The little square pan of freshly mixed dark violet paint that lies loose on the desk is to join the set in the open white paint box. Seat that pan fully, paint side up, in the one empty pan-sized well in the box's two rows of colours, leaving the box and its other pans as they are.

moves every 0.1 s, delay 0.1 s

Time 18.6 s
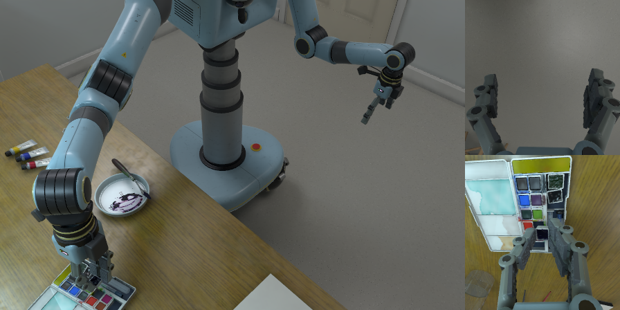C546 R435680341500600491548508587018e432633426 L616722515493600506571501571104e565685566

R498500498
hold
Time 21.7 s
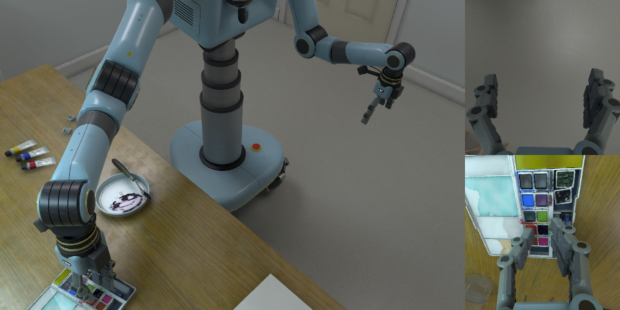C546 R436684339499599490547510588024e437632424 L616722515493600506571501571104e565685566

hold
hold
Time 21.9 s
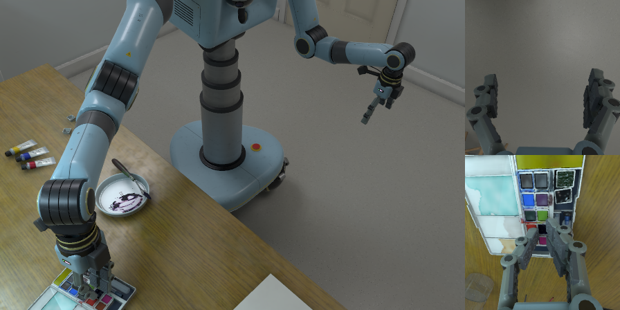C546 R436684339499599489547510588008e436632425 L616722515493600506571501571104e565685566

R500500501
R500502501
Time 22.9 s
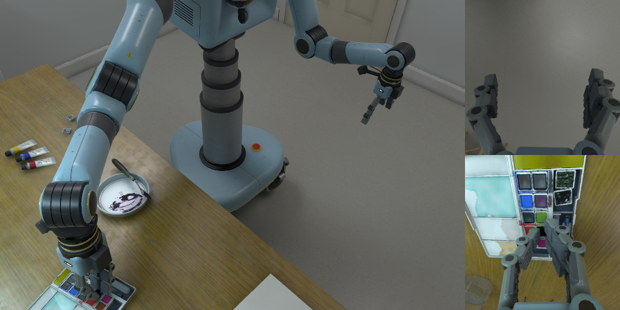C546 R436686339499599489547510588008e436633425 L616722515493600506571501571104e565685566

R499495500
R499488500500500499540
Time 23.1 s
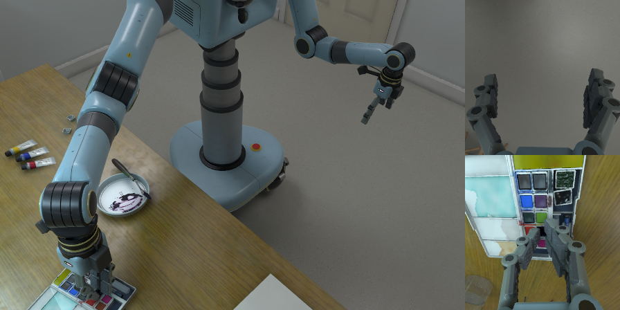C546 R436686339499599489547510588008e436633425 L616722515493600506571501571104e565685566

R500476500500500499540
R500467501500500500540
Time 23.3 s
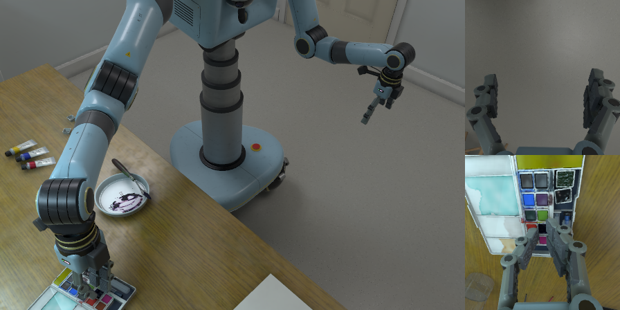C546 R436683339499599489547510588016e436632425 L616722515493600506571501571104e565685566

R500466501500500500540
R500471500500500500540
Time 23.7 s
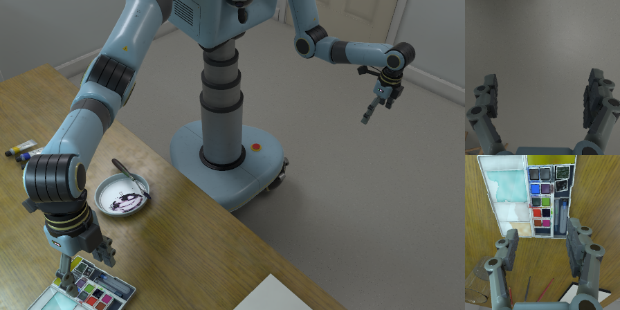C546 R436670339499599489547510588071e435628424 L616722515493600506571501571104e565685566

hold
hold
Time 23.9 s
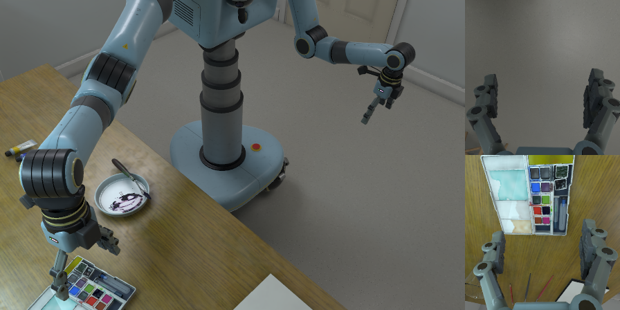C546 R436668339499599490547509588099e436626423 L616722515493600506571501571104e565685566

hold
hold
R500499500
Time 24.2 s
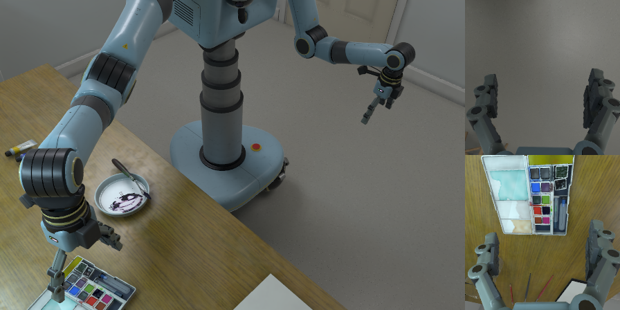C546 R436668339499599490547509588104e436626423 L616722515493600506571501571104e565685566

hold
hold
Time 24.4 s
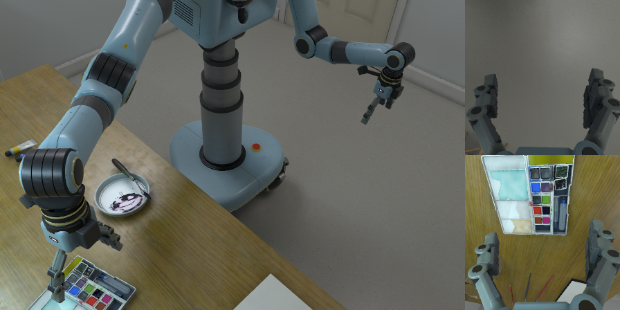C546 R436668339499599490547509588104e436626423 L616722515493600506571501571104e565685566

hold
hold
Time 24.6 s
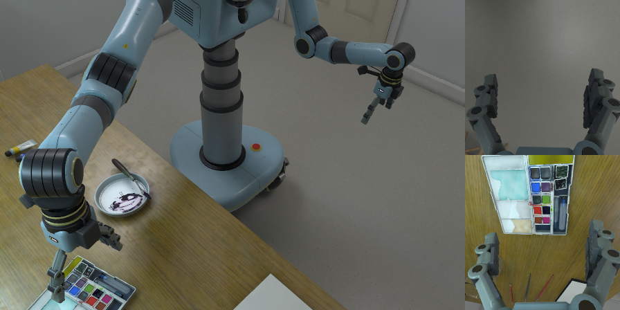C546 R436668339499599490547509588104e436626423 L616722515493600506571501571104e565685566

hold
hold
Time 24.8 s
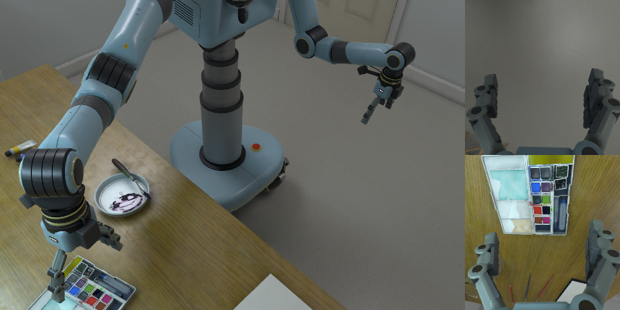C546 R436668339499599490547509588104e436626423 L616722515493600506571501571104e565685566

hold
hold
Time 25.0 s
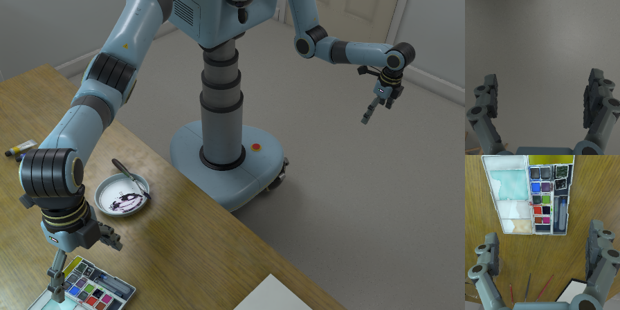C546 R436668339499599490547509588104e436626423 L616722515493600506571501571104e565685566

done
